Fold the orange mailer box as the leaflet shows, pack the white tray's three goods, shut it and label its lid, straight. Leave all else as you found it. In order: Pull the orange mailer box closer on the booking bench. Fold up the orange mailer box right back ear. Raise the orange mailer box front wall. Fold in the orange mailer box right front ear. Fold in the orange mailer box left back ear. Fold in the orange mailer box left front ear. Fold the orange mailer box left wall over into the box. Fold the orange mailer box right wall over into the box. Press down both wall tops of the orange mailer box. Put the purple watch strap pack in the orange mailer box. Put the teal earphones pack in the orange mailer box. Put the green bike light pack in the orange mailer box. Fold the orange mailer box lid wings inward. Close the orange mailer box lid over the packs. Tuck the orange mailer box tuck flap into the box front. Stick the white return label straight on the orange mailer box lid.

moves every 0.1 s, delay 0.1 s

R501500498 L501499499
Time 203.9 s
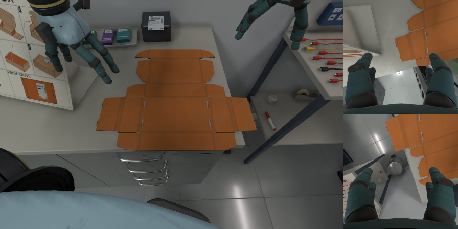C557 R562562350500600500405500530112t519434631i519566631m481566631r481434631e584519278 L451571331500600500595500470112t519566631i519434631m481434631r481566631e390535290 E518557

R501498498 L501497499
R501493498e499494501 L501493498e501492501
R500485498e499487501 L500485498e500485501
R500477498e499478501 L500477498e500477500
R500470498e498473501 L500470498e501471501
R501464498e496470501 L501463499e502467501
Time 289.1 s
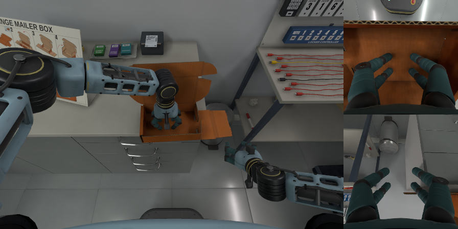C556 R565657315495570571400500494045t518470631i519531631m481531631r481469631e625574252 L498645338500600500400500494035t519526631i519475631m481475631r481526631e435557308 E500556

Lt500500501
hold
hold
R498498506501500500500 Li500498501r500501501
R497497515503500500500 Li500497501
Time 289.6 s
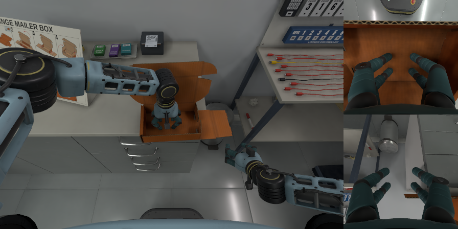C556 R566659315495569572400500493045t518470631i519531631m481531631r481469631e625575252 L498645338500600500400500494035t519526631i519475631m481475631r481526631e435557308 E500556

R497490521504499501500 Lm500498501
R498480523503496504500
R498468520500492507500
R497459514498488511500
R493456510495485514500
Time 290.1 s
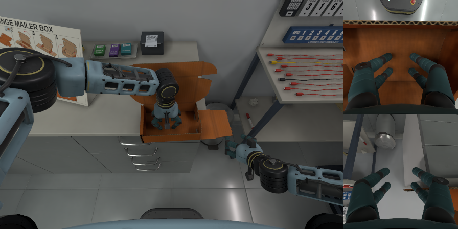C556 R565652322489567573401496489045t518470631i519531631m481531631r481469631e625573253 L498645338500600500400500494035t519526631i519475631m481475631r481526631e435557308 E500556

R489457508492484515500 Li500496502
R484461509488485515500
R480464510486486515500 Li500496501r500502500
R476468512483488515500 Li500495501m500497501
R473471514481490514500
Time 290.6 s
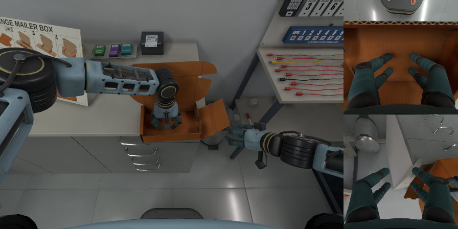C556 R560638325463572559407475472045t518470631i519531631m481530631r481469631e629560249 L498645338500600500400500494035t519526631i519475631m481475631r481526631e435557308 E500556

R469474515479491513500
R467477515477492512500
R465480515476494510500m500501499
R464483515475495508500 Lt500501501i500494502
R463485516474497505500e480517548 Li500494502
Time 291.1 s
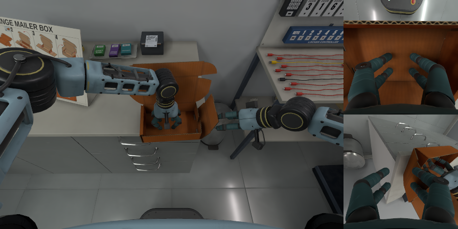C556 R549629330447578533416453474045t518470631i519531631m481530631r481469631e627562257 L498645338500600500400500494035t519526631i519475631m481475631r481526631e435557308 E500556

R463487517474498503500t500499500i500501500m500503500r500499500e475514552 Li500494501
R459491516475499499500t500496501i500504500m500505501r500497500e468515555 Lr500500501
R455498513476500494500t500499501i500503500m500502501r500499500e462513556 Lm500496500r500499500
R455508508481501489500t500497500i500507500m500503500r500497500 Li500494501
R459518503488501486500t500501500i500502500m500499500r500501500 Li500494501m500496501
